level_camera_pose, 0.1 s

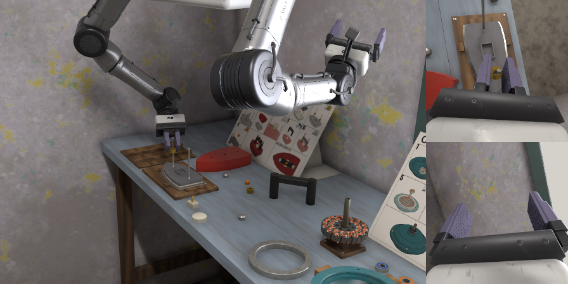R 347 182 1262, 45 -62 64, 86 12 -49, 94. L -121 588 1581, 16 64 -75, -98 0 -21, 20. Base. Camera 696, 0 34 94, 100 -1 0
R587545566545438564586512451094 L470647645516564425402500479020 B500500500

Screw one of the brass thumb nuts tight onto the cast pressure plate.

R587545565 L470656645516564425402500479010
